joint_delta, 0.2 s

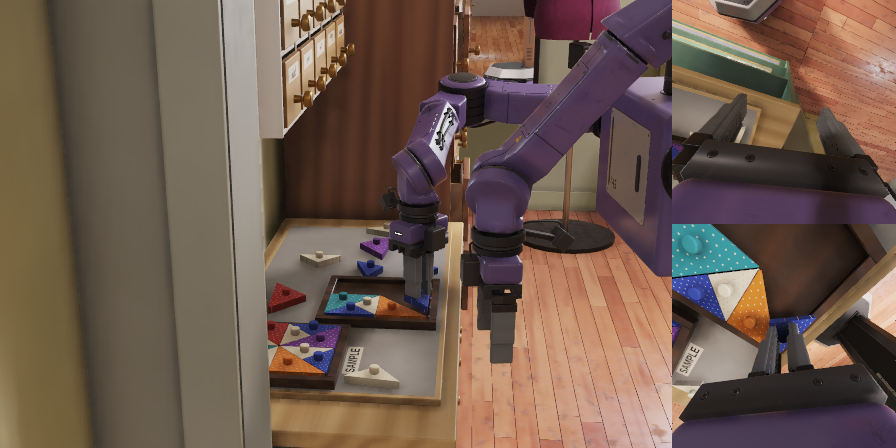R joints 93 24 80 100 -59 -98 -26, 458 -27 63, 0 0 -100, -75 -66 0, 15. L joints 168 17 -6 129 -13 -46 21, 390 310 124, 0 0 -100, 0 100 0, 94. Torso joints 712. Base. Camera 612 1492 666, -1 -95 -31, -100 2 -2

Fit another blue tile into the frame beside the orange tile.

R500500500500500500499498 B500500500
